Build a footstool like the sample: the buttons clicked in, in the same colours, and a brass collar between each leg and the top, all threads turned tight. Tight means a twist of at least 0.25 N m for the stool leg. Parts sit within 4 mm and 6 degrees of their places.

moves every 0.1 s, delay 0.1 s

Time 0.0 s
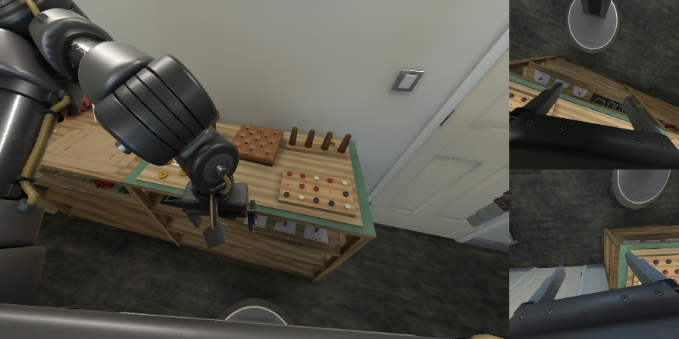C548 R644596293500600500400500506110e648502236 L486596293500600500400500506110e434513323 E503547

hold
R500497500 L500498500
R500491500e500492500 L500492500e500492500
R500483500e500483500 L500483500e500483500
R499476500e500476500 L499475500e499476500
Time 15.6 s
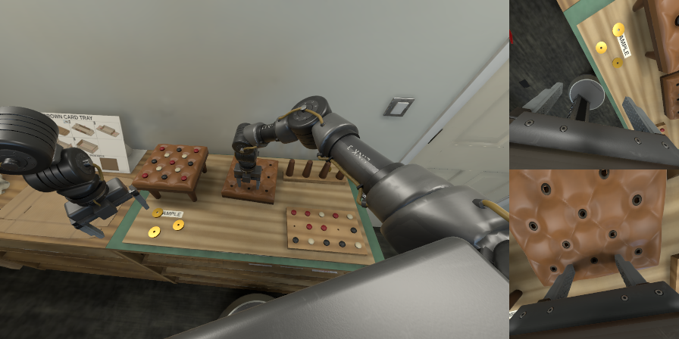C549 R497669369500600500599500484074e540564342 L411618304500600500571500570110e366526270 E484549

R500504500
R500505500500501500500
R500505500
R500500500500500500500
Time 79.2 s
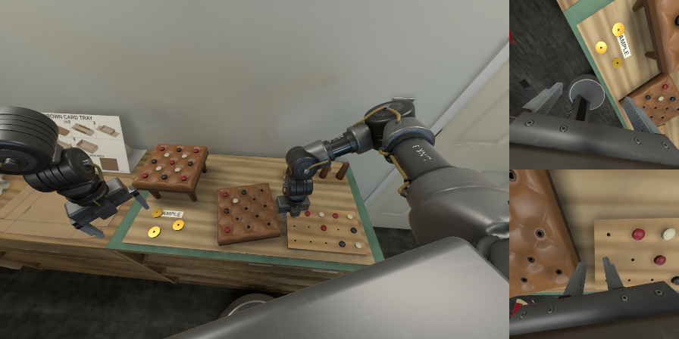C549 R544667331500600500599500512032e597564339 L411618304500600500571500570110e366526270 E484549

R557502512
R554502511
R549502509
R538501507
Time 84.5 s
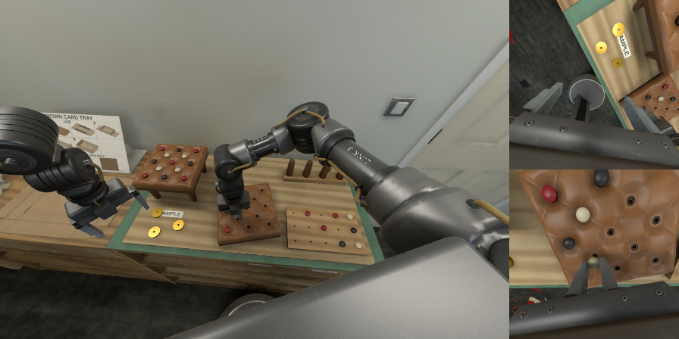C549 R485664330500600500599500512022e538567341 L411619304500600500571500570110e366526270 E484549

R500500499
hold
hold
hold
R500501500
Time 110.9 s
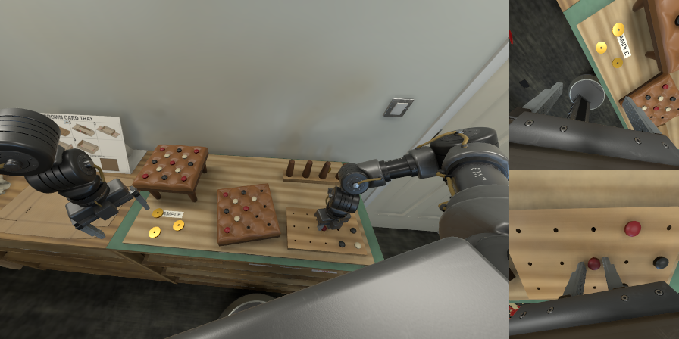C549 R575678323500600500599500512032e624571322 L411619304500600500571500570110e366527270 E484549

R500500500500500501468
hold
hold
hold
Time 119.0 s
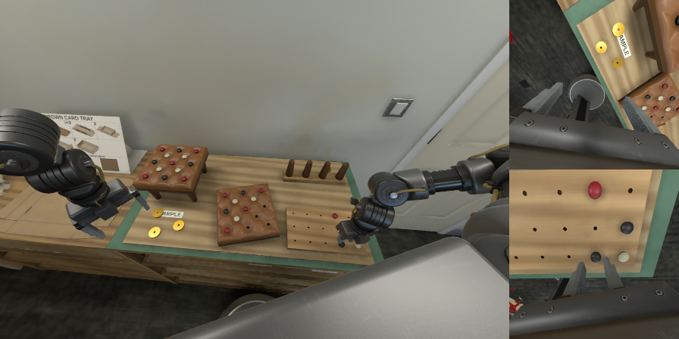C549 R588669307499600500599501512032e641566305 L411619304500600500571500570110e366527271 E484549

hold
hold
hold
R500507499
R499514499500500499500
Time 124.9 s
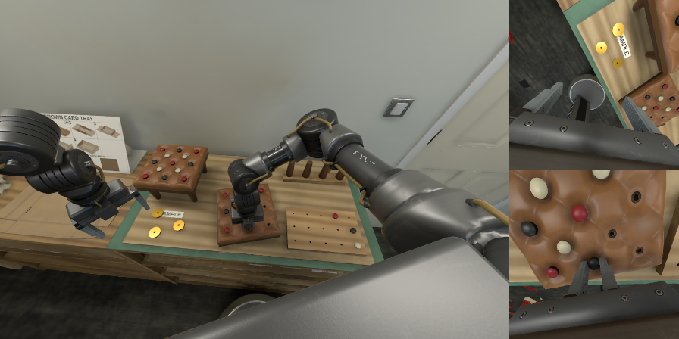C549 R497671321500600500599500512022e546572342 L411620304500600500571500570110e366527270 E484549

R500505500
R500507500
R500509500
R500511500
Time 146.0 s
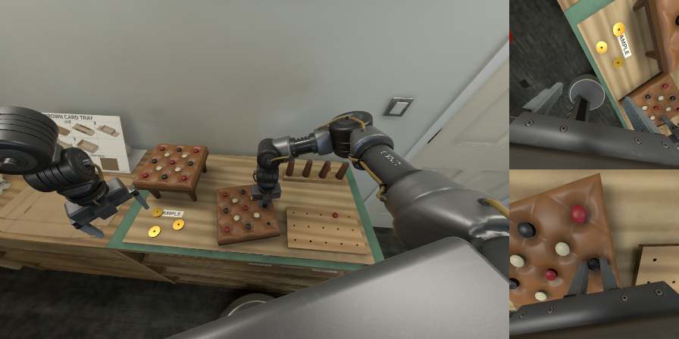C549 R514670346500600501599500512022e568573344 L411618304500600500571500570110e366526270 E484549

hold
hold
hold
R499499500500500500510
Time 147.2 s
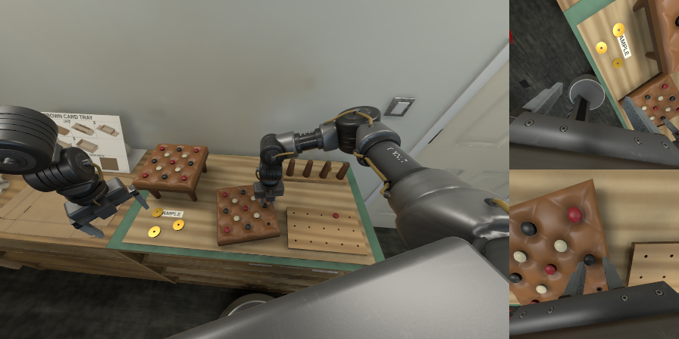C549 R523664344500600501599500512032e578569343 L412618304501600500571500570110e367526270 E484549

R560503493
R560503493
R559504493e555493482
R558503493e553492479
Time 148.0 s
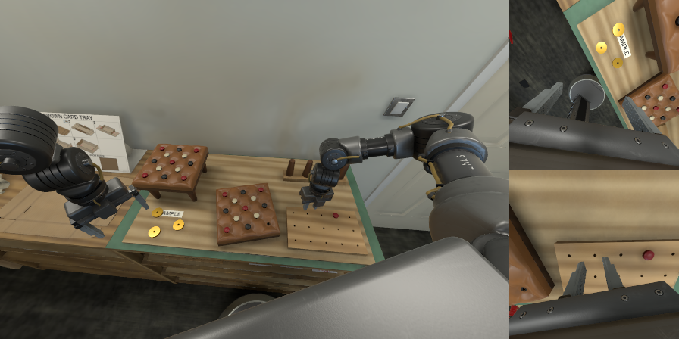C549 R567667339500600500599500512032e620566326 L411618304500600500571500570110e366526270 E484549

R553503494
R543502495
R533501497
R521501498
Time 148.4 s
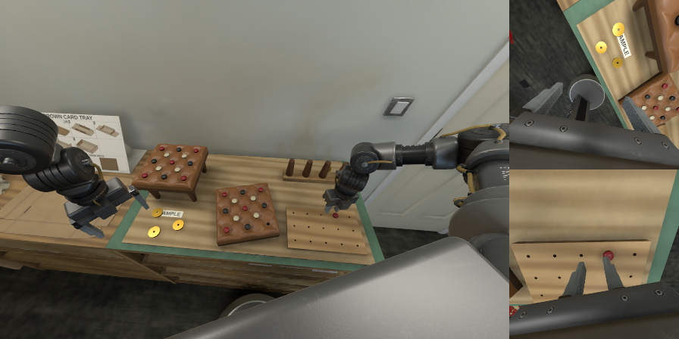C549 R587668337500600500599500512032e633564315 L411618304500600500571500570110e366526270 E484549

R511501499
hold
R501500500
hold
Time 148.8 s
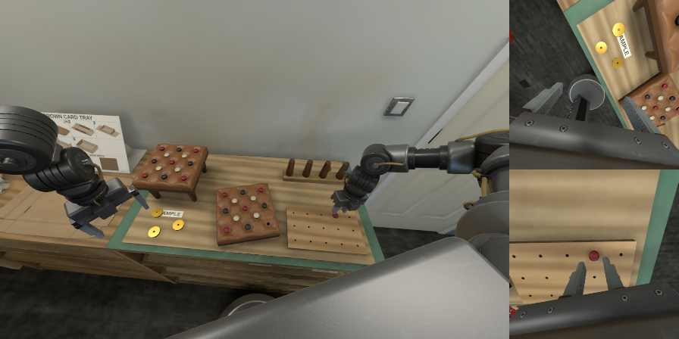C549 R591668337500600500599500512032e635564313 L411618304500600500571500570110e366526270 E484549

hold
R500507500
R500514500
R500518500
R499516500
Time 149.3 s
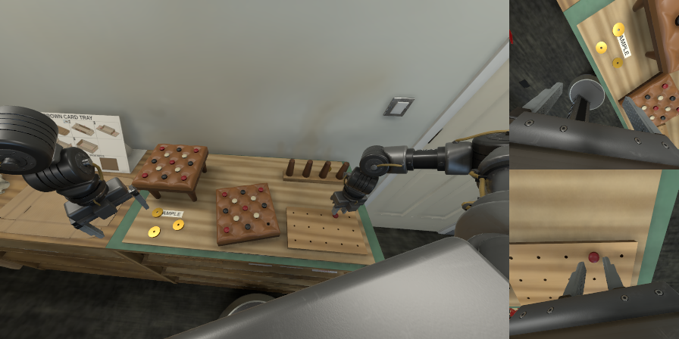C549 R591671337500600500599500512032e634566314 L411618304500600500571500570110e366526270 E484549

R500513500
R500509500e496501504
R500505500e497500503
hold
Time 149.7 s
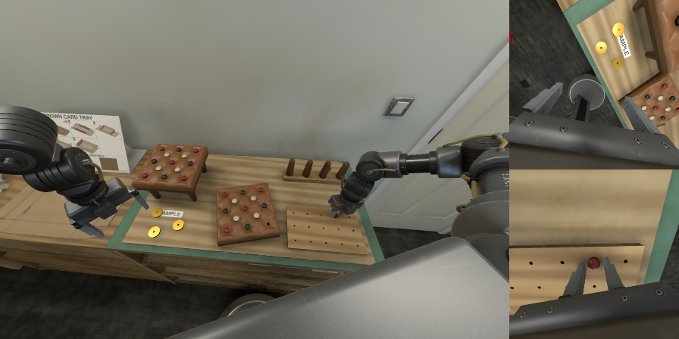C549 R591676337500600500599500512032e633567315 L411618304500600500571500570110e366526270 E484549

R500500499
R500500499500500500468
hold
R500500500
hold
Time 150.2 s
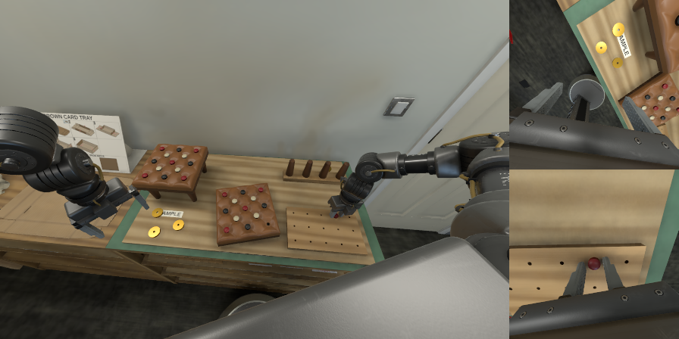C549 R591677337500600500599500512022e633568315 L411618304500600500571500570110e366526270 E484549

hold
hold
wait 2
R496484499
R489470498
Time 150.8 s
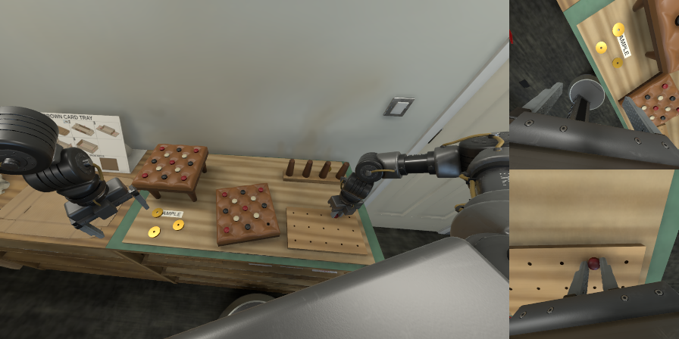C549 R591675336500600500599500512022e633567314 L411618304500600500571500570110e366526270 E484549

R471471496
R452483492
R440491490e462504535
R438492490e456504536
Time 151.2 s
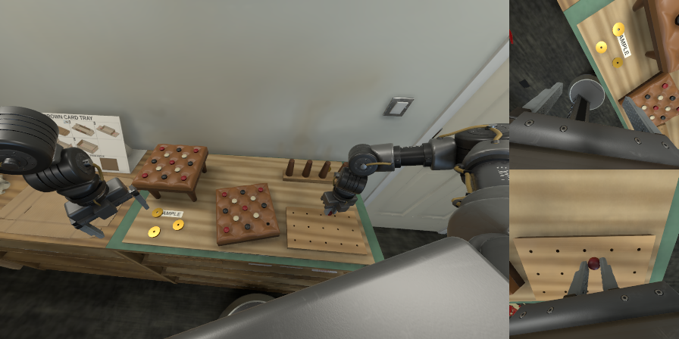C549 R574667334500600500599500512022e625566323 L411618304500600500571500570110e366526270 E484549

R440492491e452505534
R440492489e448506532
R441493489e442505530
R440492489e440503527
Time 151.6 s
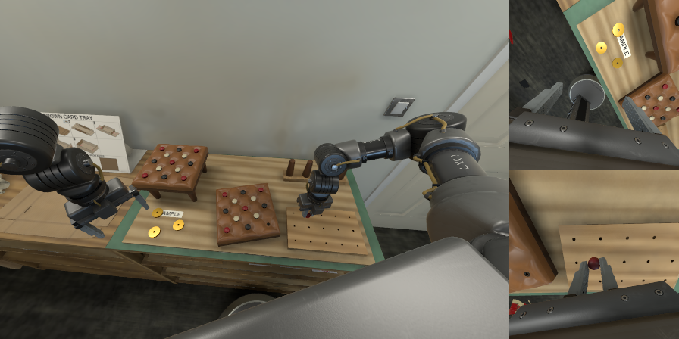C549 R551664330500600500599500512022e605568335 L411618304500600500571500570110e366526270 E484549

R439492490e438499524
R440492490e434491521
R445492491e436489515
R451494492e445494509
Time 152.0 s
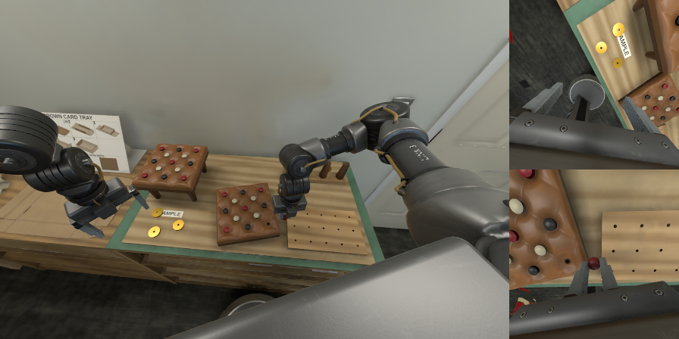C549 R528660326500600500599500512022e579565344 L412618304500600500571500570110e367526270 E484549

R466503493e462504503
R481511496
R493511498
R498506500
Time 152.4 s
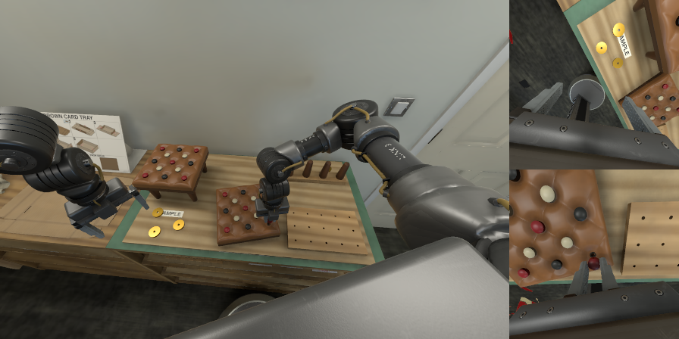C549 R518663324500600500599500512022e568568344 L412618304500600500571500570110e366526270 E484549

R500502501
hold
R500500500
hold
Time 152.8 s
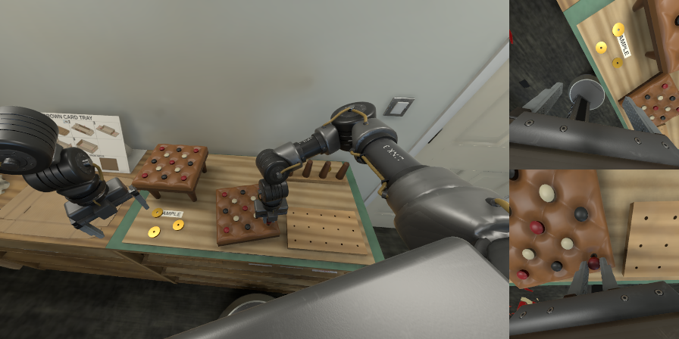C549 R517663324500600500599500512022e568568344 L411618304500600500571500570110e366526270 E484549

hold
hold
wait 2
R500502500
R500504500
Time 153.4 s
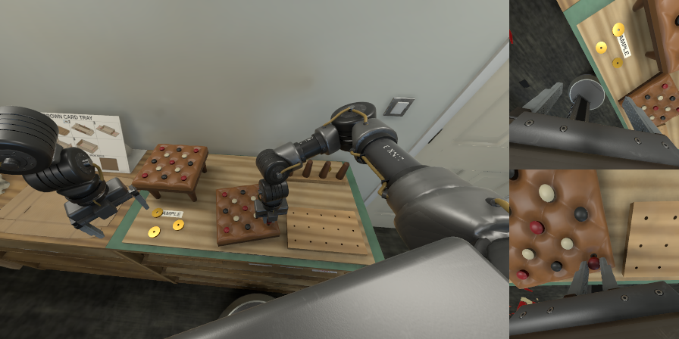C549 R517664324500600500599500512022e568568344 L411618304500600500571500570110e366526270 E484549

R500506500
R500506500
R500506500
R500505500
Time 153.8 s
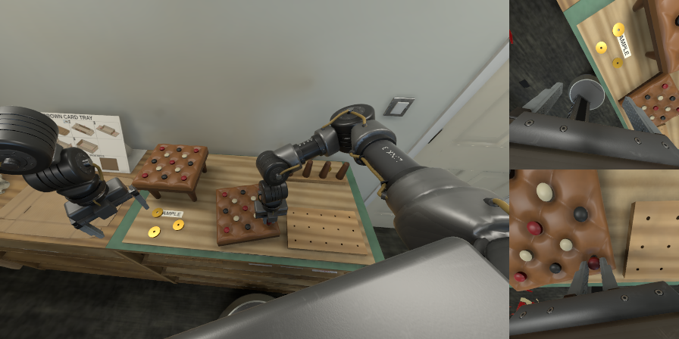C549 R517666325500600500599500512022e568570344 L411618304500600500571500570110e366526270 E484549

R500505500
R500505500
R500506500
R500506500
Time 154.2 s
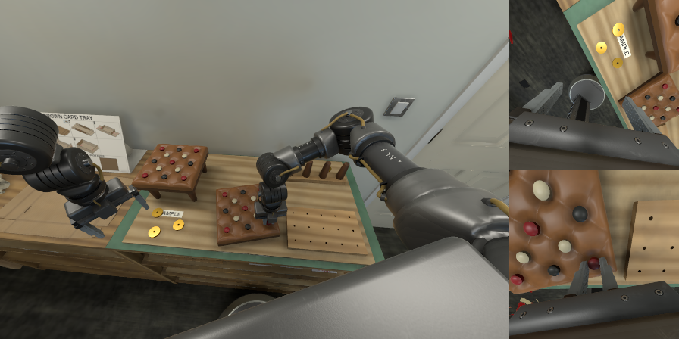C549 R517668325500600500599500512022e568572344 L411618304500600500571500570110e366526270 E484549

R500506499
R500505499
R500505500
R500506500
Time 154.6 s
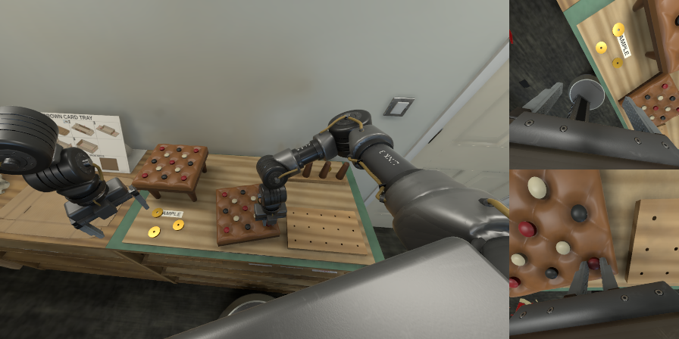C549 R517670325500600500599500512022e567573343 L411618304500600500571500570110e366526270 E484549

R500508500
R500509499
R500511499
R500500501
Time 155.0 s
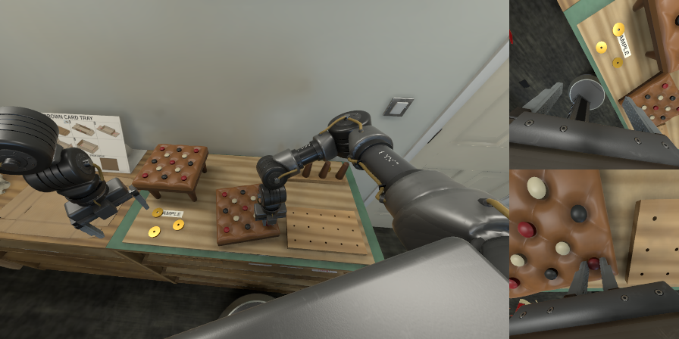C549 R517671325500600501599500512022e567574344 L411618304500600500571500570110e366526271 E484549

R500499500
hold
hold
hold
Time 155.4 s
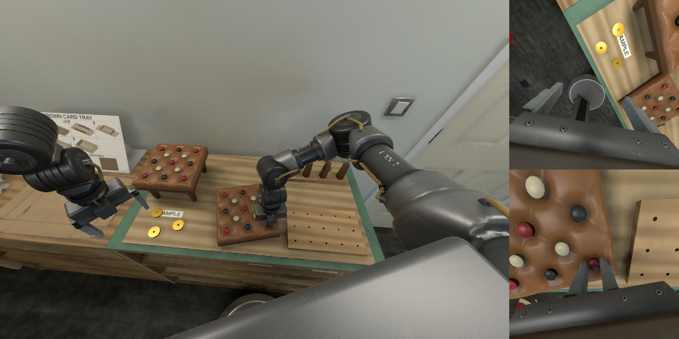C549 R517670324500600500599500512022e567573343 L411618303500600500571500570110e366526270 E484549

hold
R500500500
hold
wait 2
R500500500500500500510
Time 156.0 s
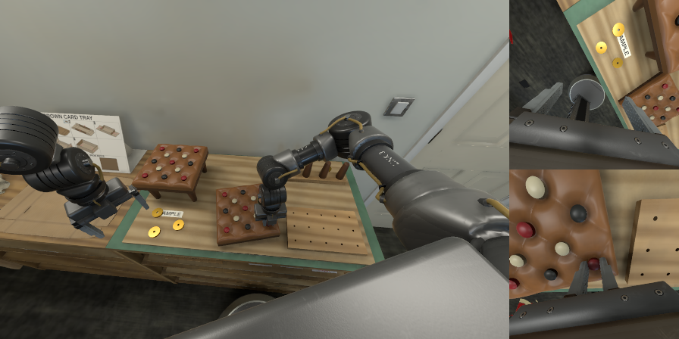C549 R517671325500600500599500512022e568574343 L411618304500600500571500570110e366526270 E484549

hold
hold
hold
R498499500 L501501501501501500500
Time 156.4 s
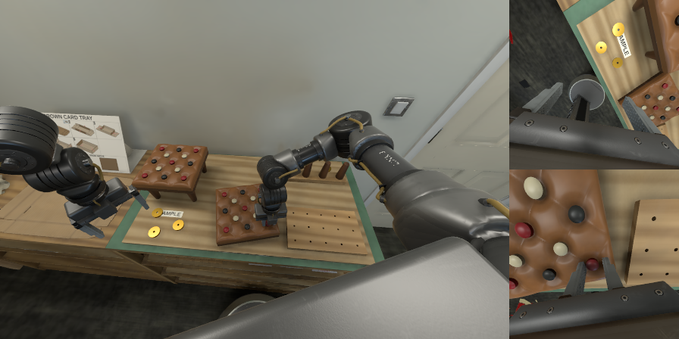C549 R517671325500600500599500512031e568574343 L411618304500600500571500570110e366526270 E484549

R498493499 L509507505504504498500
R499486500 L519514510507508496500
R500483502502499502500 L528519514511511495500
R501485505505498505500 L533521517513513495500
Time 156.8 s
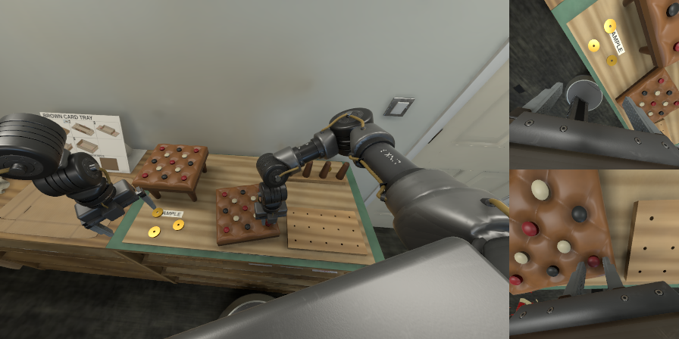C549 R517666325499600501599500513032e569570344 L418623307505600508577491563110e367530273 E484549

R501489509509497509500 L535522518515513495500
R500492512513495513500 L536523519515513495500
R500494513515494515500 L536523518516513496500e507528514
R500495513516494515540 L535523518516513496500e508530514
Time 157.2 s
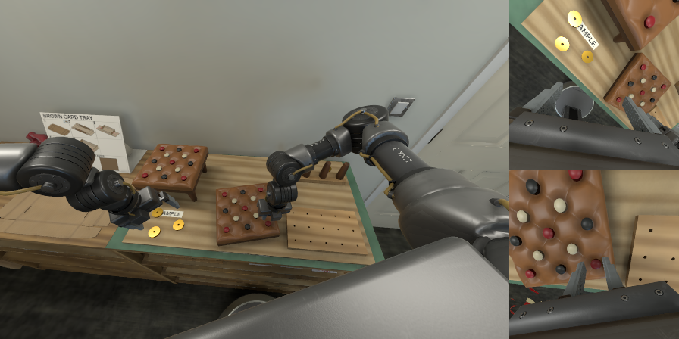C549 R517662329483597516597513520032e580571343 L432632314514595526586475544110e369541278 E484549

R500495513516495514540 L535522517516513497500
R499494513516495514540 L535522518517513498500
R499494513517495515540 L535522518517513498500
R499493513517495514540 L534521518517512498500
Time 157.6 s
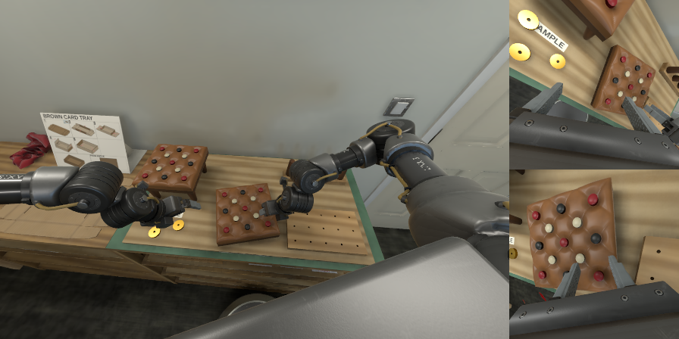C549 R516660334463586534591526531067e599579335 L446642321523587543591465521110e373556283 E484549

R501493513517496513540 L535521517518512499500
R501493512516496512529 L535522517518511500500e507552496
R501495511515497511500 L534522517518511501500e510552494
R500497509514497510500 L533521517518510501500e510553490
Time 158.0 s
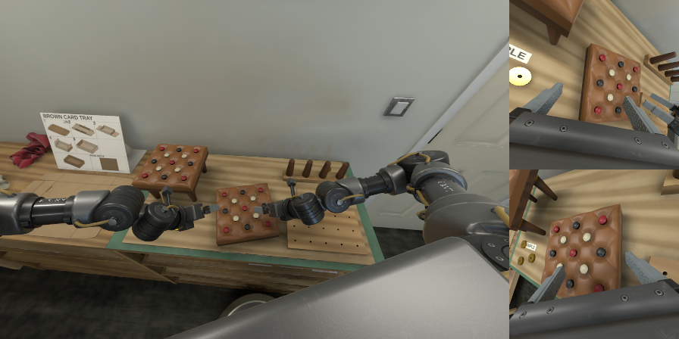C549 R517658339449571549585532542110e617591320 L460650328532575558593463498110e375575282 E484549

R501502508510498507500 L529520516518509501500e512551488
R501506506506499504500 L524519513516507501500
R500509503 L515520509511505501500
R499509500 L507520505
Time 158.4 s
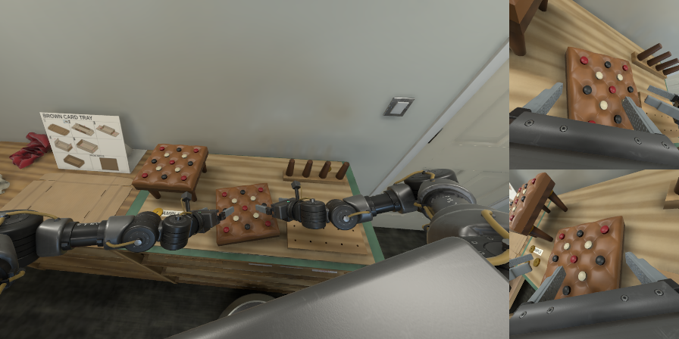C549 R518660341444563554582533547110e620597313 L470658333537564568592466482110e381592278 E484549

R499507500 L502515502
R499504500 L501508500
L500502500
hold
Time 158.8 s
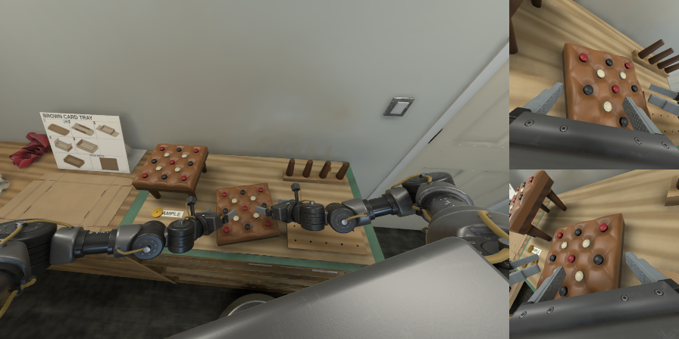C549 R517662341444562554582533547110e619599313 L471662334537563569592467481110e382596277 E484549

hold
R497507499e495503502 L500507501
R495514499 L500514501
R494518499500501500500 L502518501
R494517499 L503517501
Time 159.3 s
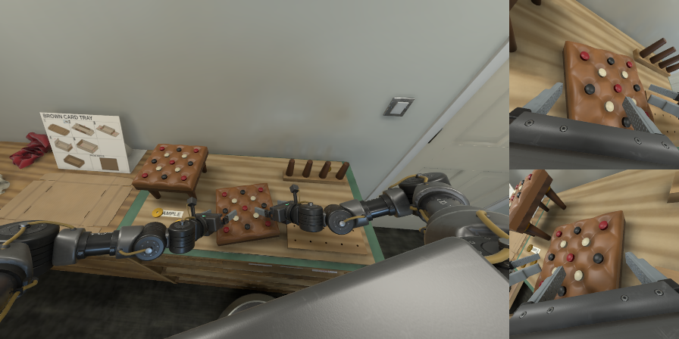C549 R516665341444562554582533547110e617601313 L471666334537563569592467481110e383598277 E484549

R494513499 L505513500
R495509499 L506509500
R493505498 L508504501
R490502498 L511501502
